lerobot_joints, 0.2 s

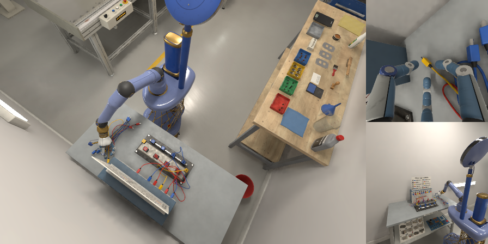R joints -4 53 -21 93 100 44 56, 707 15 43, 60 42 -68, -55 -40 -73, 40, tips 0 -28 147, 25 14 146, -24 14 146. Torso joints 559. Base. Camera 665 532 1315, -35 -15 -92, -54 84 7
{"j1.pos": -4.5, "j2.pos": 52.9, "j3.pos": -21.0, "j4.pos": 92.7, "j5.pos": 100.4, "j6.pos": 43.7, "j7.pos": 56.1, "grip.pos": 28, "thumb_x.pos": 0.0, "thumb_y.pos": -28.0, "thumb_z.pos": 146.6, "index_x.pos": 24.7, "index_y.pos": 14.0, "index_z.pos": 146.2, "middle_x.pos": -24.3, "middle_y.pos": 14.1, "middle_z.pos": 146.2, "t1.pos": 558.6, "forward.pos": 0.0, "left.pos": 0.0, "turn_left.pos": 0.0}

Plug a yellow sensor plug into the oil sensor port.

{"j1.pos": -4.8, "j2.pos": 55.1, "j3.pos": -20.3, "j4.pos": 89.0, "j5.pos": 99.2, "j6.pos": 43.5, "j7.pos": 57.9, "grip.pos": 22, "thumb_x.pos": 0.0, "thumb_y.pos": -23.1, "thumb_z.pos": 146.6, "index_x.pos": 18.7, "index_y.pos": 11.0, "index_z.pos": 146.2, "middle_x.pos": -20.3, "middle_y.pos": 12.1, "middle_z.pos": 146.2, "t1.pos": 558.6, "forward.pos": 0.0, "left.pos": -0.1, "turn_left.pos": 0.0}
